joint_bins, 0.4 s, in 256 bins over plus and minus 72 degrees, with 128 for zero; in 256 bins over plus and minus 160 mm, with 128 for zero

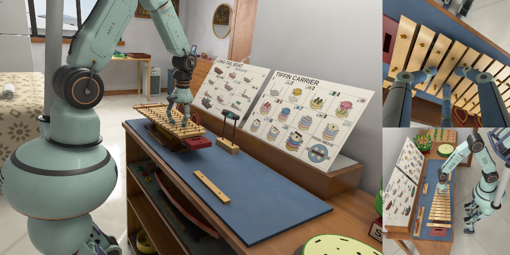R joints -12 18 121 -1 34 -76, 388 91 127, 0 1 -100, 2 100 1, 40, tips 0 -30 147, 24 14 147, -23 15 147. Torso joints 289. Base. Camera -144 -860 501, 49 80 -34, 86 -50 7

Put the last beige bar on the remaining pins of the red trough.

133 121 129 129 133 132 75 128 129 128 129 128 128 126 128 128 128 128 128 128
